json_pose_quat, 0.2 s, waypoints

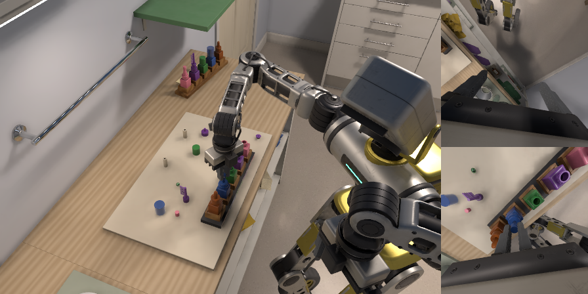R 345 -272 947, -1 -1 -100, -96 -29 1, 15. L 329 234 1204, 0 0 -100, 0 100 0, 110. Base. Camera 640 445 1837, -26 -66 -70, -94 35 1
{"right": {"position": [0.345, -0.272, 0.947], "rotation": [0.004, 0.802, -0.598, 0.000], "gripper": 0.015}, "left": {"position": [0.329, 0.234, 1.204], "rotation": [0.000, 0.000, -1.000, 0.000], "gripper": 0.110}, "base": [0.000, 0.000, 0.000]}

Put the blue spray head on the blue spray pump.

{"right": {"position": [0.345, -0.272, 0.942], "rotation": [0.003, 0.802, -0.598, 0.000], "gripper": 0.007}}
